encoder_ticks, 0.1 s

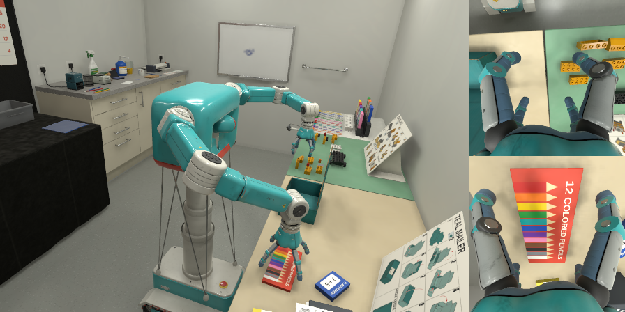R joints 68 65 -85 87 89 -66 85, 489 -372 818, -1 1 -100, 66 -75 -1, 126, tips 0 -87 114, 85 0 116, 0 87 114, -85 0 116. L joints 64 66 -60 108 86 -90 6, 444 300 932, 0 1 -100, -67 75 1, 100, tips 0 57 123, 57 0 123, 0 -56 123, -57 0 123. Torso joints 445. Base. Camera 544 -1134 1511, -28 87 -41, 94 33 5
2818,2784,1083,3034,3065,1297,3013,126,0,-87,114,85,0,116,0,87,114,-85,0,116,2777,2802,1362,3275,3021,1028,2114,100,0,57,123,57,0,123,0,-56,123,-57,0,123,445,0,0,2048

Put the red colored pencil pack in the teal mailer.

2799,2768,1080,3016,3053,1315,3010,126,0,-81,117,80,0,118,0,80,118,-79,0,118,2777,2802,1362,3275,3021,1028,2114,100,0,57,123,57,0,123,0,-57,123,-57,0,123,445,0,0,2048
